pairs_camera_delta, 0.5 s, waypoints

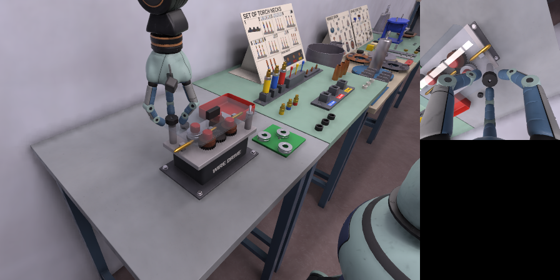R -87 -54 587, -3 81 59, -94 -22 25, 36, tips 0 -26 146, 22 13 146, -23 12 147. Base. Camera 467, 3 -81 -59

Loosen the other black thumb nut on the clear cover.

position x=+0 y=-1 z=+0 rotation rx=-2.4 ry=+55.1 rz=+39.9 grip=-1 thumb thumb_x=+0 thumb_y=+1 thumb_z=+0 index index_x=+0 index_y=+1 index_z=+0 middle middle_x=+0 middle_y=+0 middle_z=+0 | base forward=+0 left=+0 turn_left=+0.0
